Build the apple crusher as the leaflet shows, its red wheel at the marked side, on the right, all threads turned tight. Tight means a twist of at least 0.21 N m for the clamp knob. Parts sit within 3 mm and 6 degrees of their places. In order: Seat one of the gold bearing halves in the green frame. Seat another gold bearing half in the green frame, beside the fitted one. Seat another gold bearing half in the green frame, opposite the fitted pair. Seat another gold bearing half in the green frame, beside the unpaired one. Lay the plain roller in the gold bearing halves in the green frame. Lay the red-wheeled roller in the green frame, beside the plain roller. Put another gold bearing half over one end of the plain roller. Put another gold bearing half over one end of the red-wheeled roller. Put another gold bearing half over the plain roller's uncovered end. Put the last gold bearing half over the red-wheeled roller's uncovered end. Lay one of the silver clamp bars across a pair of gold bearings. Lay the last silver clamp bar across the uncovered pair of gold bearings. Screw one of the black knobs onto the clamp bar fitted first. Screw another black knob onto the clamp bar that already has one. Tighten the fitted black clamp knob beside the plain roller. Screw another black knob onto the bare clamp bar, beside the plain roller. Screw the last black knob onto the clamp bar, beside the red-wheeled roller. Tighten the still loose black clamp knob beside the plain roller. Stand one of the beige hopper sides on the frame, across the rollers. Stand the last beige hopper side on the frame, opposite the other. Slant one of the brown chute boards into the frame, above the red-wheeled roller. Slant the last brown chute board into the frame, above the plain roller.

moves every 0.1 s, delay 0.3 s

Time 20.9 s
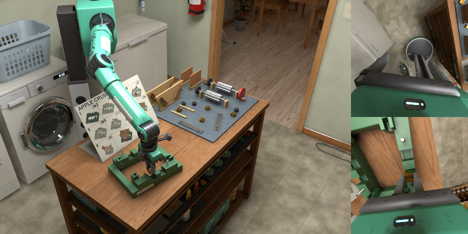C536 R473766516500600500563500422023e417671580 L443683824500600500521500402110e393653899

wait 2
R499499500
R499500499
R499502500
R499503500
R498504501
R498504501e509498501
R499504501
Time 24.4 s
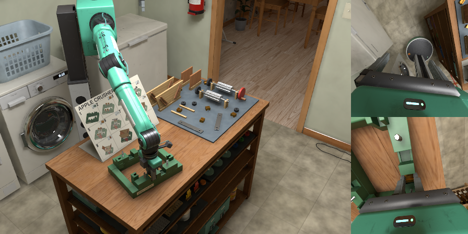C536 R473775516500600501563501422023e430672583 L443683824500600500521500402110e393653899

R496499503
R497499503
hold
R498500502
R499500501
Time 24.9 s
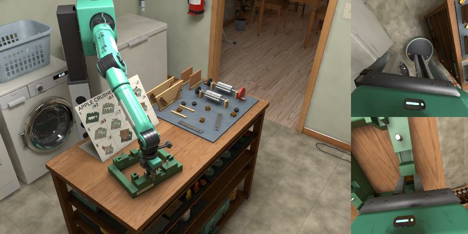C536 R473776516501600500563499422023e428672582 L443683824500600500522500402110e393653899

hold
hold
hold
hold
R498501501
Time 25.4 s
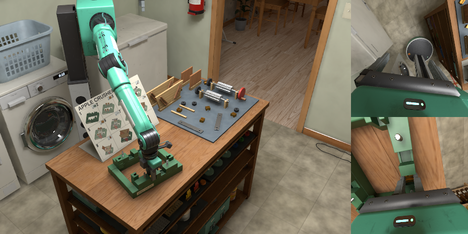C536 R473776516500600500563500422023e430672583 L443683824500600500521500402110e393653899

hold
R499502501500500500500
R499499501
hold
hold
hold
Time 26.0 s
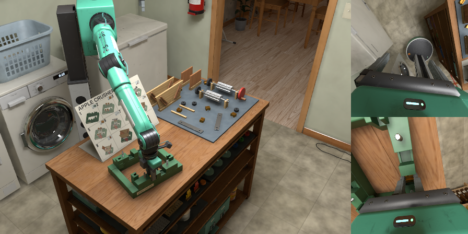C536 R473776516500600500563499422023e430672583 L443683824500600500521500402110e393653899

hold
hold
R499499501500500500510
R499499501500500500505
hold
hold
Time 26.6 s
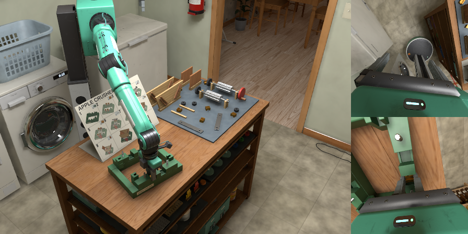C536 R473776516500600500563500422026e430672583 L443683824500600500521500402110e393653899

R498498501
hold
hold
hold
hold
hold
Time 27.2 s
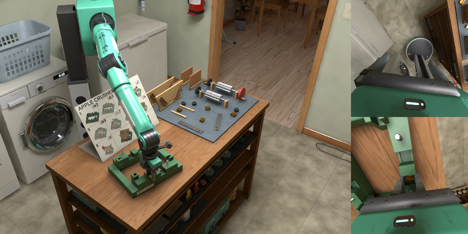C536 R473776516500600500563500422028e430672583 L443683824500600500521500402110e393653899

hold
R498498500
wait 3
R499488502
R500477502
R500467503e471491493 Le501501500
R501463506e471490494
R505468513500498500500e474491495
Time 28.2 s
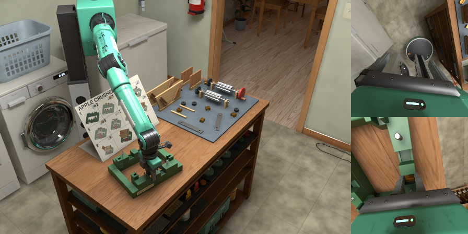C536 R473773516500600500563500422028e424671582 L443683824500600500521500402110e393653899

R512479523500497500500e480494497
R518491535500496500500
R524497546500495500500
R527500553500495500500
R529501556501494500509
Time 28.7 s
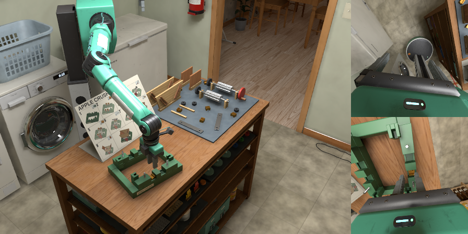C536 R476759522500600499565500424028e412667580 L443683824500600500522500402110e393653899

R529501558501494499500
R529501558501494500500
R530501558500494500500
R530501557500494500500
R529501557500494500500
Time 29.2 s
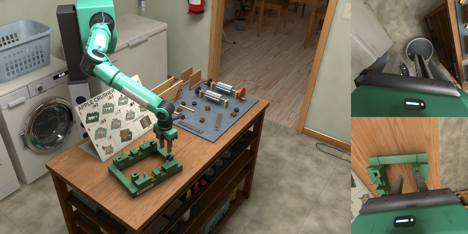C536 R492760550500600499572499431037e413666580 L443683824500600500522500402110e394653899

R529501558501494500500
R529501558501494500500
R529501557500494499500
R529501558500494499500
R529500557500494500500
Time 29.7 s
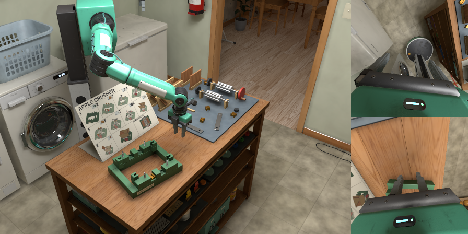C536 R508761580500600500579500439037e425668582 L443683824500600500521500402110e394653899

R530501557500494500500
R530501557500494500500
R529501556500494500500e541506519
R527501554500494500500e540505521
R524503546500495499500e536506521
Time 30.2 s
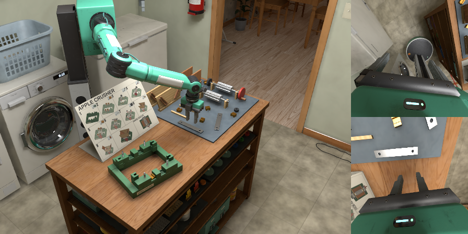C536 R525762609500600499586499448037e443673588 L443683824500600500521500402110e393653899

R518508536500496500500e529507519
R511517524e523506516
R506525514e517508513
R502524505
R500520501
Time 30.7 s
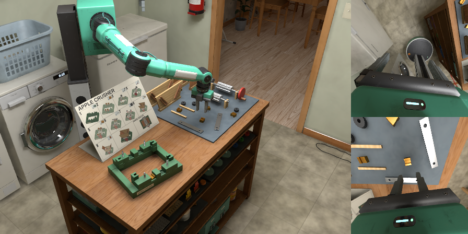C536 R538765633500600499590500456037e460676598 L443683824500600500521500402110e393653899

R499510500
hold
hold
hold
R499499501
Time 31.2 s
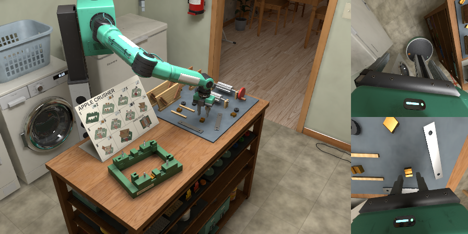C536 R539775635500600499590500456037e463679600 L443683824500600500521500402110e393653899

R499504501501500499500
R497511501
R496516501501500499500
R498517501
R499512500
R499505500
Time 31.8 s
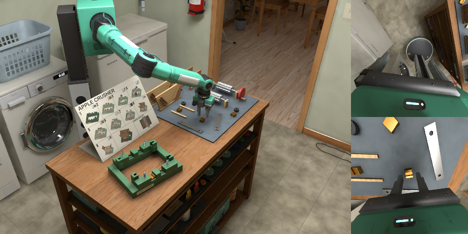C536 R539779636501600500590499456037e464680600 L443683824500600500522500402110e393653899

hold
hold
R499499500500500500475
hold
R499499501
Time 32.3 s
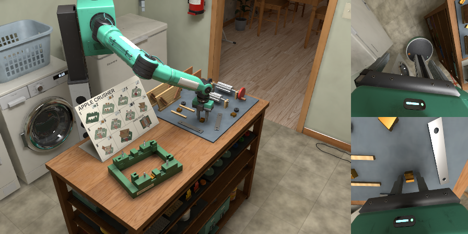C536 R539783636501600501590499456037e464681601 L443683824500600500521500402110e393653899

hold
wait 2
R499488500
R498478499
R497470495500501500500
R493469488
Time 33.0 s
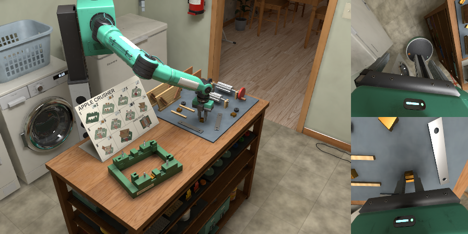C536 R539783636501600501590499456023e464681601 L443683824500600500521500402110e393653899

R488474476500503500500
R481483465500504500500
R476488453500505500500
R473490446500506500500
R472491442500507501500
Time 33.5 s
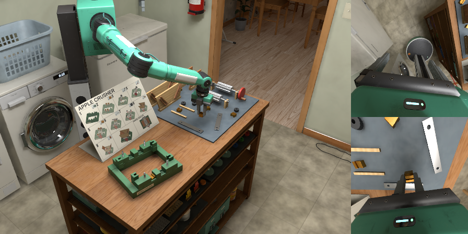C536 R535770628501600500588499453023e454676593 L443683824500600500521500402110e393653899

R472491443500506501500
R471491444500506500500
R471490443500507500500
R471490443499507500500
R472490443499506500500
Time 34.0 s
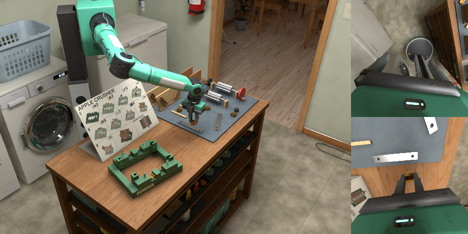C536 R521765600501600501583500444023e435671584 L443683824500600500522500402110e393653899

R471490443500506500500
R471490442500507501500
R471490443499507501500e482497496
R472490443499506500500e484499496
R471490443500506500500e487500497
